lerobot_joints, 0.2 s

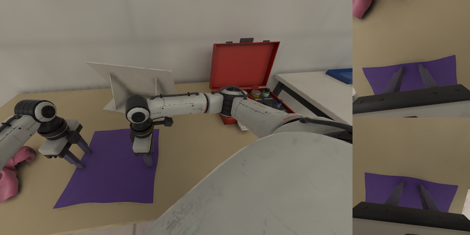R joints 63 35 -73 109 69 -97 16, 411 -131 14, 0 0 -100, -80 59 0, 51. L joints 68 10 -65 58 60 -96 -84, 573 88 14, 0 0 -100, 81 -59 0, 52. Torso joints 382. Base. Head -38 45. Camera 133 -50 505, 56 -44 -70, -62 -79 0
{"right_j1.pos": 62.7, "right_j2.pos": 35.0, "right_j3.pos": -73.1, "right_j4.pos": 108.8, "right_j5.pos": 69.3, "right_j6.pos": -97.3, "right_j7.pos": 15.6, "right_grip.pos": 40, "left_j1.pos": 68.4, "left_j2.pos": 9.7, "left_j3.pos": -64.7, "left_j4.pos": 58.5, "left_j5.pos": 60.4, "left_j6.pos": -95.9, "left_j7.pos": -83.8, "left_grip.pos": 40, "t1.pos": 382.4, "forward.pos": 0.0, "left.pos": 0.0, "turn_left.pos": 0.0, "pan.pos": -38.0, "tilt.pos": 44.6}

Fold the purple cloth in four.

{"right_j1.pos": 62.5, "right_j2.pos": 35.1, "right_j3.pos": -73.2, "right_j4.pos": 108.5, "right_j5.pos": 69.0, "right_j6.pos": -97.0, "right_j7.pos": 15.4, "right_grip.pos": 32, "left_j1.pos": 68.2, "left_j2.pos": 9.7, "left_j3.pos": -64.5, "left_j4.pos": 57.9, "left_j5.pos": 60.7, "left_j6.pos": -95.6, "left_j7.pos": -84.3, "left_grip.pos": 33, "t1.pos": 381.8, "forward.pos": -0.1, "left.pos": 0.0, "turn_left.pos": 0.0, "pan.pos": -37.9, "tilt.pos": 44.6}
